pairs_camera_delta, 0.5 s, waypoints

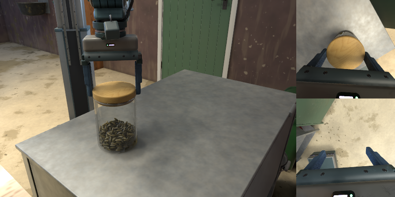R -776 -45 458, 0 91 41, -100 4 -9, 110. L -78 -21 543, 1 91 41, -100 4 -9, 97. Camera 353, 0 -91 -41

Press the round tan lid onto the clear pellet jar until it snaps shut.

R: position x=+1 y=+1 z=-1 rotation rx=+0.0 ry=+0.0 rz=+0.1 | L: position x=+1 y=-6 z=-3 rotation rx=+0.4 ry=-0.2 rz=+0.0 grip=-10
